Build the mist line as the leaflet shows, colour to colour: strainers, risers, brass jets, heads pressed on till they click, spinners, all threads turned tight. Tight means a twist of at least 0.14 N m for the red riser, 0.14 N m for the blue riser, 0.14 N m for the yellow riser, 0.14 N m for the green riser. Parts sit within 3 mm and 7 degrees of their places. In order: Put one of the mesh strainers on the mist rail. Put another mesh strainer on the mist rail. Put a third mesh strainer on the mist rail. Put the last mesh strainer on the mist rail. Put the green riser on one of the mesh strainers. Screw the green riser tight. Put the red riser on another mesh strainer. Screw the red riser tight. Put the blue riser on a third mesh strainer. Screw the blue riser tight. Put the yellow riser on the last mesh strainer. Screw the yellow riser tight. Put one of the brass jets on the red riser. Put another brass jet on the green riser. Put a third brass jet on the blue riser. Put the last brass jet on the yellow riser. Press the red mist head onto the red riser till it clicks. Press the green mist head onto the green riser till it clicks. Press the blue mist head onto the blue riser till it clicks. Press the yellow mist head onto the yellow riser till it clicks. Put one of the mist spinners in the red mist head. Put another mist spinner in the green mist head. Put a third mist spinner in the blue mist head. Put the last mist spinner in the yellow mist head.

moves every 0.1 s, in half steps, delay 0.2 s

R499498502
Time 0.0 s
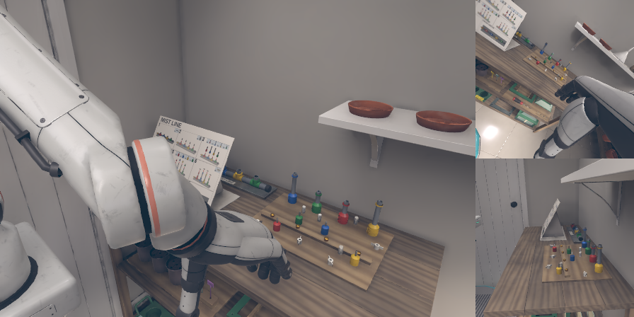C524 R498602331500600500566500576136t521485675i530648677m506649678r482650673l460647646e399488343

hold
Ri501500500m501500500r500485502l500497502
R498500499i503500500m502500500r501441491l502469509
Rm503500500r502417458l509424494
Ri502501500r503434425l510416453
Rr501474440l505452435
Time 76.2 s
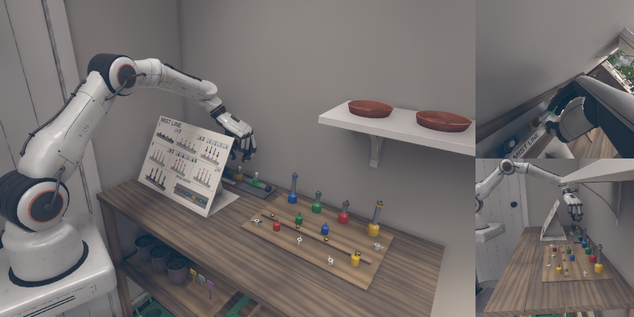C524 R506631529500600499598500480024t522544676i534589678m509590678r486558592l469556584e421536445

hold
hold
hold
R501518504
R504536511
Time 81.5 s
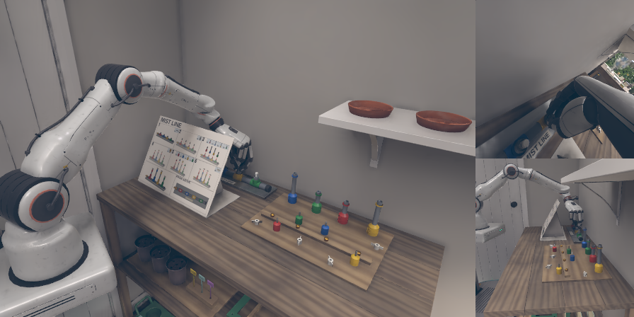C524 R506643532505600496598495481002t522553676i534576678m509577678r486561579l468559572e422542451

R498494498500496500500t500497500i500503500m500503500
R498476498t500491500i500511499m500512500r500498505l501498503
R494454501502500500500t500493500i500512499m500513500l501497505
R472440515502504502500i500509500m500508500r500496506l501497508
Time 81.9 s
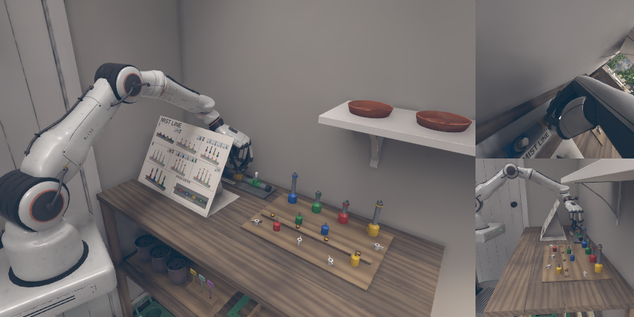C524 R505643532505600496599495484009t521550676i534581678m509580677r486561580l469559572e422541450

R447440528503506505500i500502501m500501501r500498507
R430446538503506505500t500499501r500499506l501500504
R428458540503506505500i500498500r500501505l501500502
R447492528501504504500i500499500m500499500r500500503l501500503
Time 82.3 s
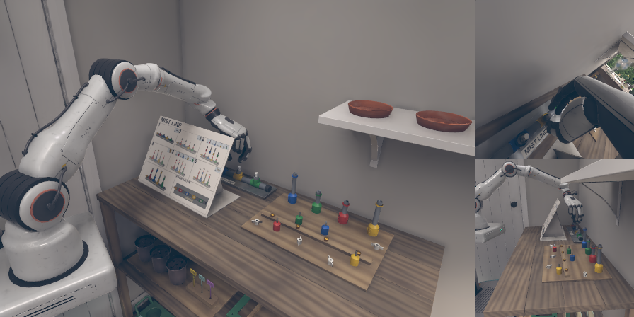C524 R499633536503600498598496481025t521544676i534591678m509591678r486557588l469556580e419539449

R470520514501502504500r500500503
R489520504
hold
hold
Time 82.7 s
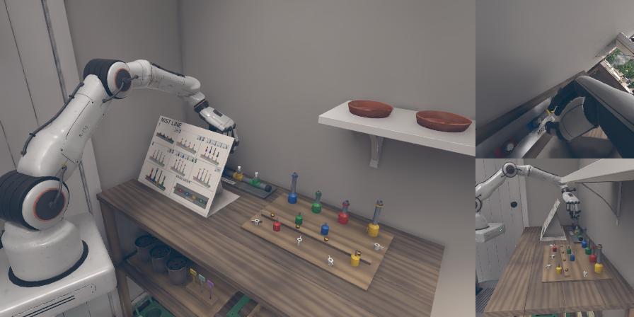C524 R488630543500600499597499478025t521543677i534589678m509589678r486557593l470556584e415540452

hold
hold
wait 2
R501516504
R504534511
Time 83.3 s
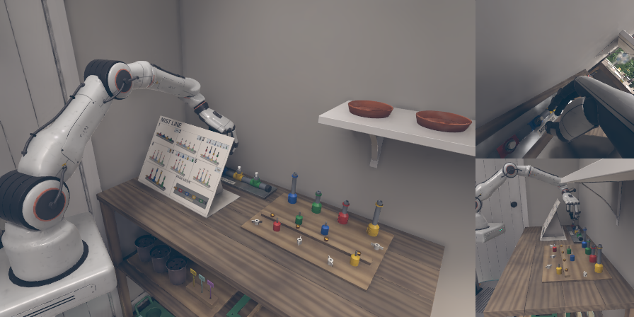C524 R488631543500600499598500478025t521543677i534589678m509589678r486557594l470556584e415540452

R504544511
R502538509
R501530504
R500522500
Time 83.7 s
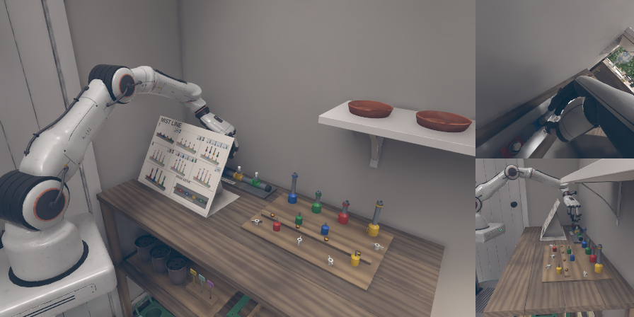C524 R488637545500600499597500478025t521543677i534589678m509589678r486557594l470556584e416544455

R500510498
hold
hold
Rt500504500i500498500m500497500
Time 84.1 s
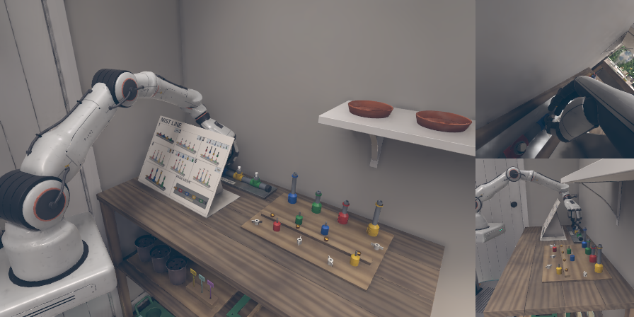C524 R489642546500600499598500478025t521543677i534589678m509589678r486557594l470556584e416547457

Rt500506500i500496500m500495500
Rt500506500i500496500m500495500
Rt500505500i500495500m500494500
Rt500505500i500495500m500495500
Rt500505500i500495500m500494500
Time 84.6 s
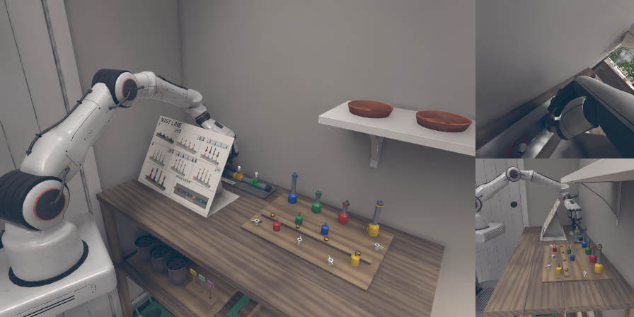C524 R489642546500600499598500478014t521550677i534585678m509584678r486557594l470556584e416547457

Rt500501500i500495500m500494500
Ri500495500m500498499
Rt500500499i500495500m500500499
Rt500503499i500499500m500498499
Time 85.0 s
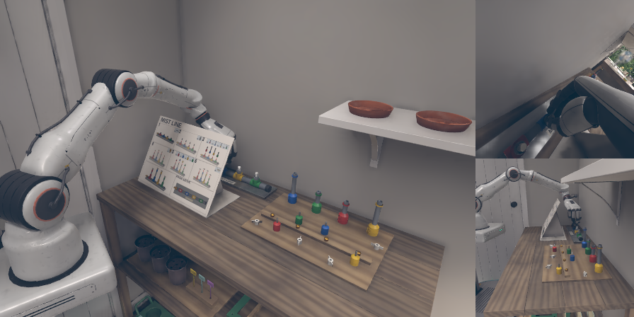C524 R489642546500600499598500478005t522552677i534579678m509578679r486557594l470556584e416547457

Rt500507498i499499499m500496499r500500499l500500499
Rt500509498i499499499m500495498r500500496l501500496
hold
Rt500507498i500498499r500500496l501501496
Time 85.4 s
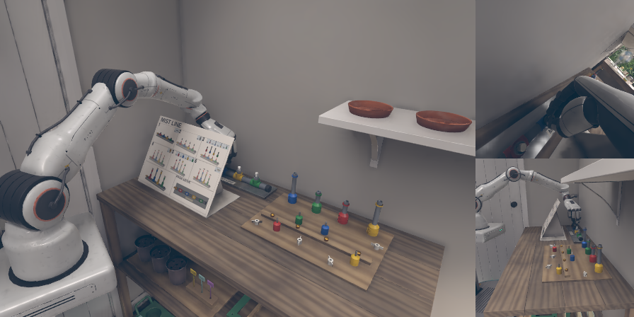C524 R489642546500600499598500478003t522553677i533576678m509578678r486557592l470556583e416547457

Rr500500496l501501496
Rr500500496
Rr500501496l500501497
Rt500508498m499495498r500501497l500501497
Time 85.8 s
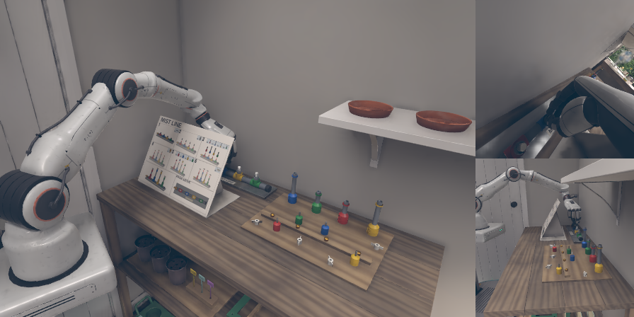C524 R488642546500600499598500478003t522553677i534576677m509578678r486557587l470557578e416547457

R498498498500500498500t501510497i499497499m499494497r500501497l500501497
R498498500498500498500r499501497
R496498499498500498500m500494498r499501497l500501498
R496498499498500498500t501510497r499502498l500501498
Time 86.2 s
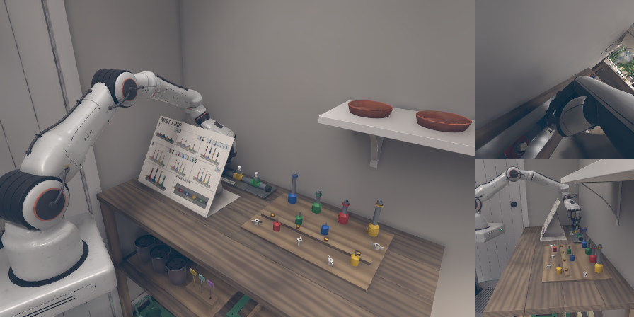C524 R488642546501600499598499478001t522554677i533576677m508577678r486558582l470558574e416547457

R496496499497500497500
R496498499497500495500r500502499
R496498501
R496498501498500498500t500510497m500494497r500502499
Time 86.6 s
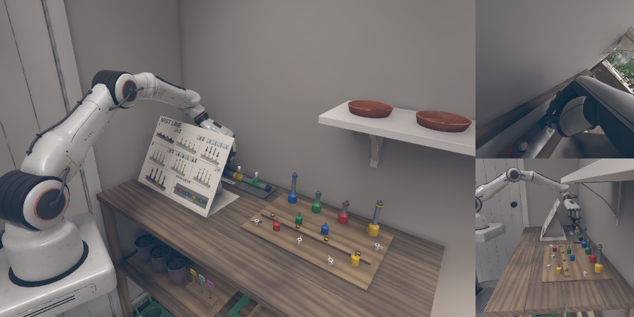C524 R488643546503600497597496478001t522554677i534576678m509577678r486560580l469559572e415548458

R498502500
R498508500
R498514498t501512496i499496498
R498516498t501513496i499495498m499493497
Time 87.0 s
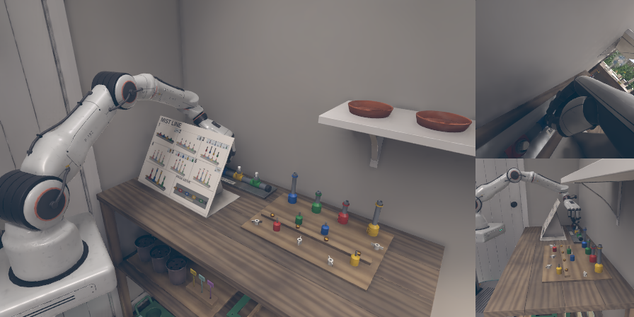C524 R488643546505600496597495478001t522554676i533576677m509577678r486561580l469559572e415549459

R498506498t501514495
R498500498
hold
R498500498
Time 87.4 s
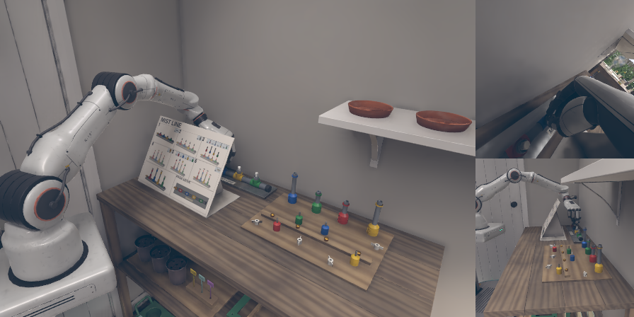C524 R488643546505600496597494478000t522555676i534576677m508577678r486561580l469559572e415549459

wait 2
R498500498500498500500t501511497i499497499m500494498r500500501l500500501
Rt500502499i499503500m501501499r499500504l501498505
R498498498500498500500t500492500i501510501m501509500r500498507l501497510
R500498498502496500500t499489501i501512501m500511500r500497507l500499507
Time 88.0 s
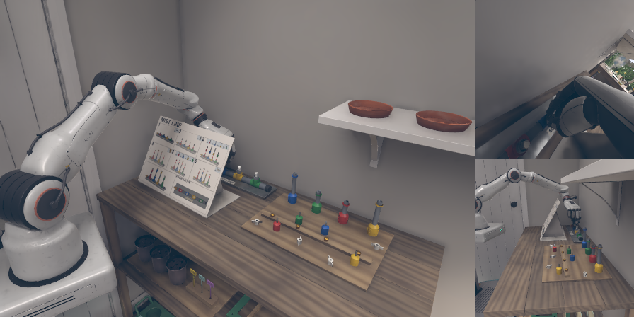C524 R488643546505600496598494479000t522555676i534576677m508577678r486561580l469559573e415549459

R500498498502496500500t499489501i500510501m500511501r500498505l500499503
R501494496t500495500i499504500l501500502
R501476494500498500500m500501500r500500503l501500502
R509456488r500500503l501500503
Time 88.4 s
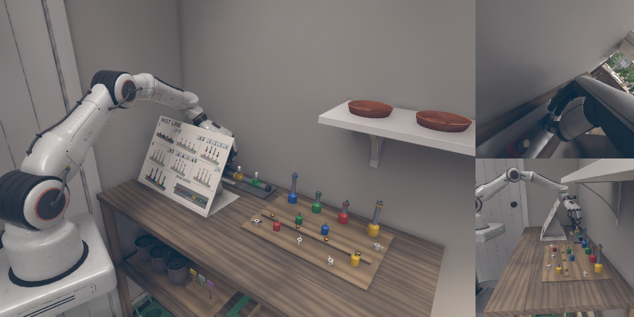C524 R488643547505600496598495481025t521544677i534590678m509590678r486558589l469556581e415548458

R531452468r500500503
R558456449502498502500r500499502
R573464434503498505500r500499502
R576466430
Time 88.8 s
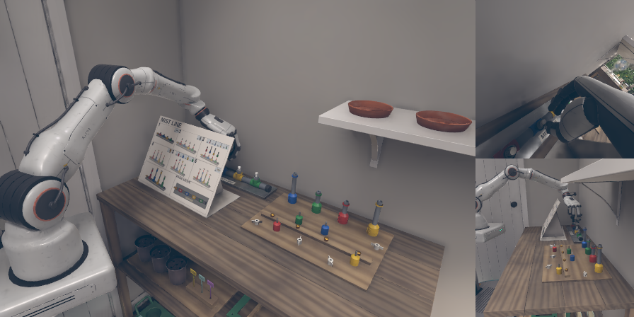C524 R492635542505600496598495482024t521544676i533589678m509590678r486558592l470556584e415544455

R577470428502498502500
R579474429503498503500
R579480427
R574488432502498500500
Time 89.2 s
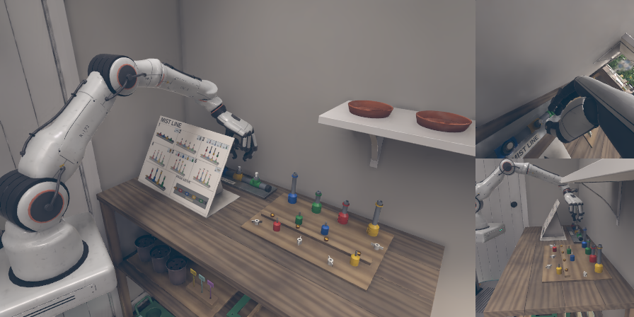C524 R511628526501600499599499484024t521544676i533589678m509590678r486557594l470556584e423534443

R551506454
R528522473500500500500
R508520490
hold
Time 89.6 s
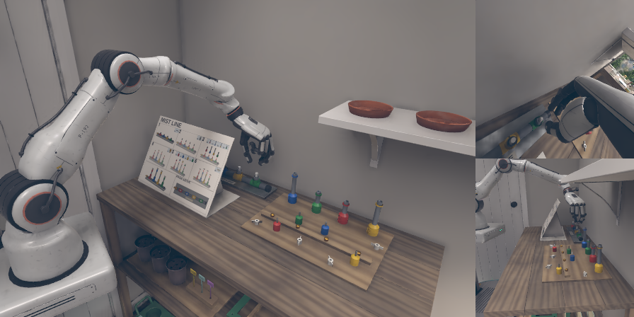C524 R523629516500600500599500485024t521544676i533589678m509590678r486557594l470556584e427533438

hold
hold
hold
hold
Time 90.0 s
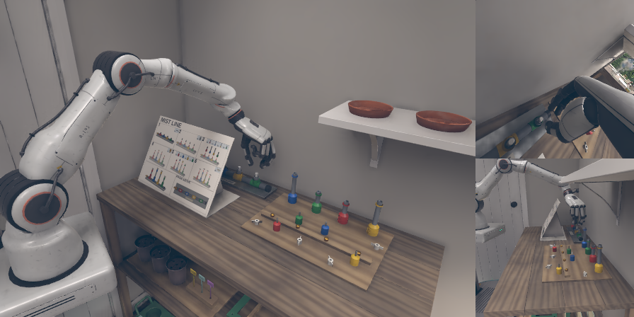C524 R523630515500600499599500485024t521544676i533589678m509590678r486557594l470556584e428533438

hold
R514484481502498500500t500496500i500504500m500504500
R530472464502494500500
R549468443500490500500
R559474433500490500500
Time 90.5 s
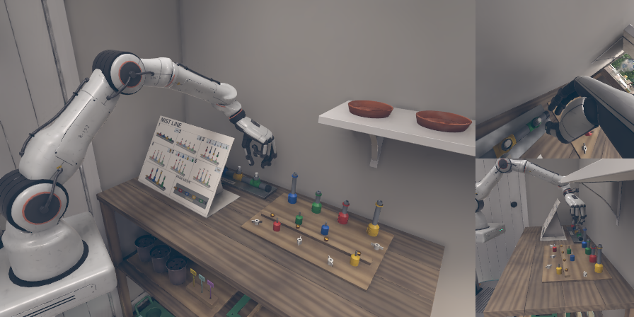C524 R527628512500600500599500487030t521541676i533592678m509593678r486557594l470556584e428531435

R565476426500488500500
R568478422500488500500
R567482424502488500500
R567482424502488498500
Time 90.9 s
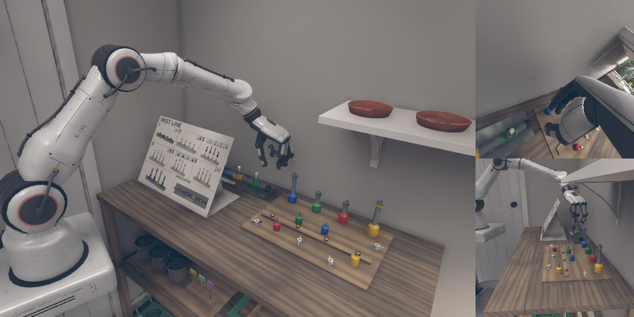C524 R540623496500600499600500496032t521540676i533593678m509594678r486557594l470556584e432529427

R571486427500488498500
R574492430500488498500
R579504437500490498500
R581512446500490498500
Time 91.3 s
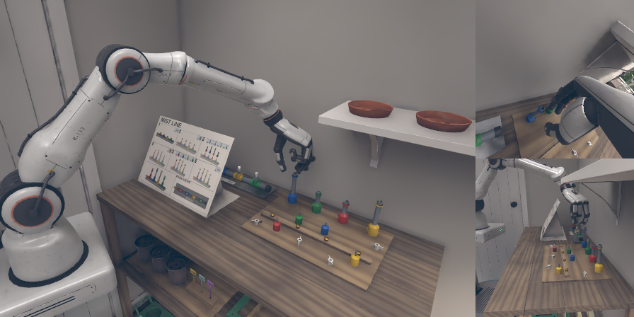C524 R556621481499600500600501506032t521540676i533593678m509594678r486557594l470556584e439529420

R581528464500492498500
R578540482500494498500
R552544497
R526536503
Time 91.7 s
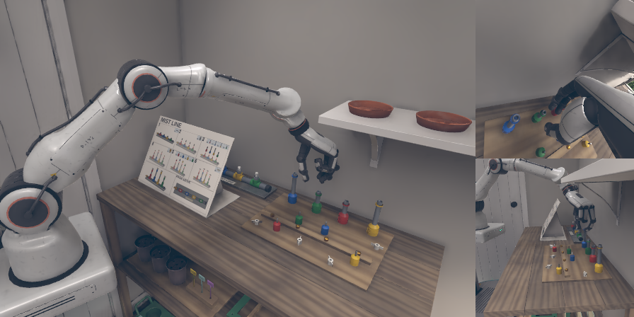C524 R572625473499600499599501512032t521540676i533593678m509594678r486557594l470556584e447536418

R507520504
hold
hold
R498498502
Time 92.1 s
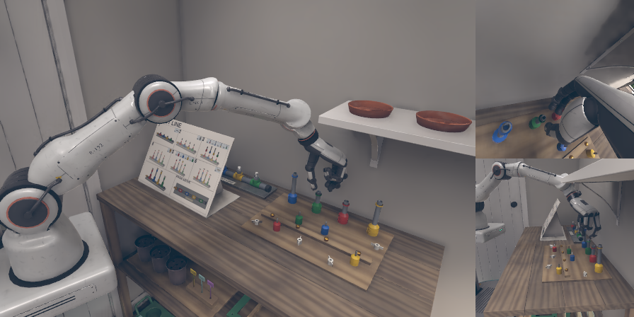C524 R578632473500600500599500513032t521540676i533593678m509594678r486557594l470556584e454545420

hold
hold
hold
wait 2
R498498500
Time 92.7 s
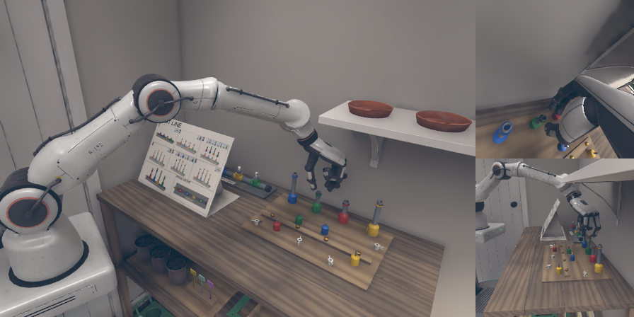C524 R578632473500600500599500513032t521540676i533593678m509594678r486557594l470556584e454544420

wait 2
R497520505
R496544511
R495558513
R496550509
R497540505
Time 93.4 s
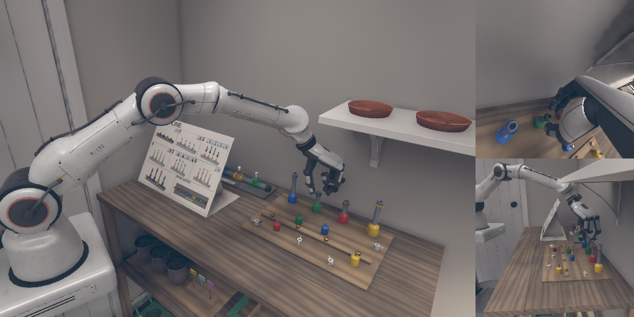C524 R577639475500600499599500513032t521540676i533593678m509594678r486557594l470556584e455546421

R497528503
R498514502
hold
hold
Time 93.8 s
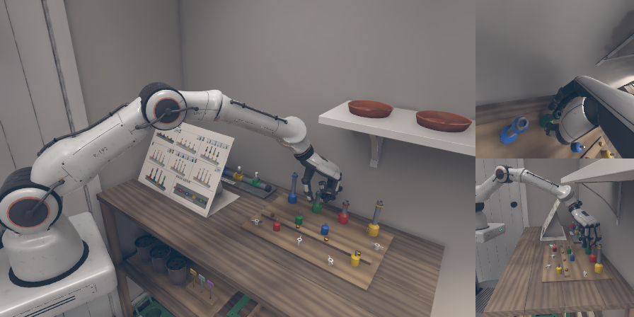C524 R577647476500600500599500513032t521540676i533593678m509594678r486557594l470556584e456550423

R498498498
Rt500503500i500497500m500497500
Rt500505500i500495500m500495500
Ri500495500m500495500
Rt500504500i500495500m500495500
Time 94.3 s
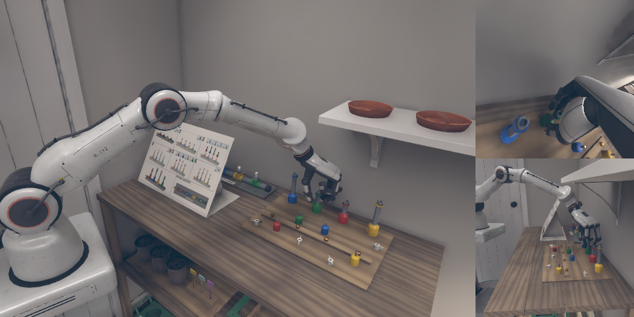C524 R577647476500600500599500513029t521542676i533591678m509592678r486557594l470556584e456550423

Rt500503500i500495500m500495500
Rt500503500i500495500m500495500
Rt500503501i500495500m500494500
Rt500503501i500495500m500494500
